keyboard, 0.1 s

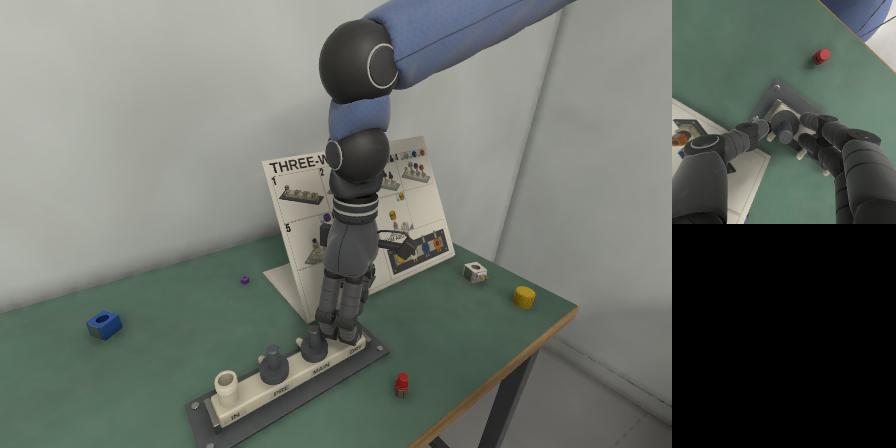R 31 370 410, 1 100 0, -39 0 -92, 39, tips 0 -32 177, 15 30 178, -15 31 178. Base. Camera 439, 1 45 89, 100 -2 0

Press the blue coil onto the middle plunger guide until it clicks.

> a5 r17
